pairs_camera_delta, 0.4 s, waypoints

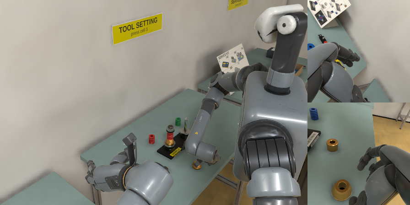R 233 281 1326, -29 62 73, 80 -26 54, 34, tips 17 12 111, 27 81 113, 6 44 75, -13 40 66. L -112 148 739, -3 -22 98, 89 -44 -7, 96, tips 17 13 122, 29 -106 123, 6 -107 125, -18 -107 121. Base. Camera 1807, 1 -87 -50

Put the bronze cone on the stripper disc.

R: position x=-17 y=+28 z=+38 rotation rx=-0.2 ry=+0.1 rz=-0.1 grip=+1 thumb thumb_x=+0 thumb_y=+0 thumb_z=+0 index index_x=+0 index_y=+0 index_z=+0 middle middle_x=+0 middle_y=+0 middle_z=+0 ring ring_x=+0 ring_y=+0 ring_z=+0 | L: position x=+0 y=+0 z=+0 | base forward=+0 left=+0 turn_left=+0.0
